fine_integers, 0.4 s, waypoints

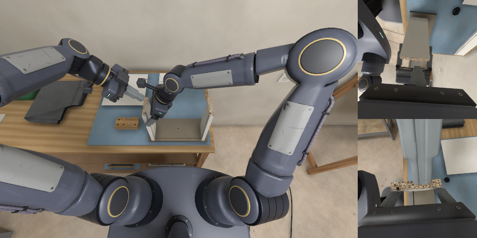R 372 121 218, 0 52 -85, 100 0 0, 91. L 382 140 309, 0 -65 -76, 100 0 0, 0. Base. Head 0 60. Camera 39 1 745, 50 0 -87, 0 -100 0
37203,12138,21764,-19093,-19171,-5393,9080,38153,14025,30888,18103,18193,-6636,0,0,0,0,24,10448

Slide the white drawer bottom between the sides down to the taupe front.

37125,12118,21705,-19184,-19273,-5241,10752,38109,14744,32238,18130,18200,-6627,18,-7,-6,1,31,10445
